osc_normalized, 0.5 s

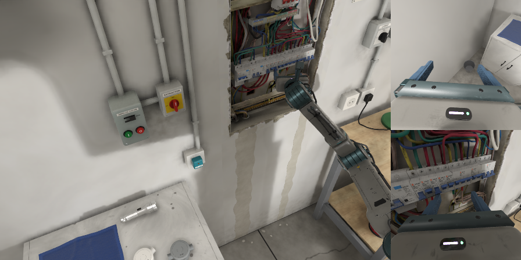R 499 -786 472, 33 -93 -18, -94 -33 0, 74. L 503 705 522, 76 12 -64, -6 -97 -25, 110. Camera 414 234 1103, 33 -65 -68, -92 -38 -9

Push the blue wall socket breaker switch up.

[-0.022, 0.024, 0.095, 0.000, 0.000, 0.001, -0.35, 0.000, -0.003, 0.001, 0.000, 0.000, 0.001, -1.00]
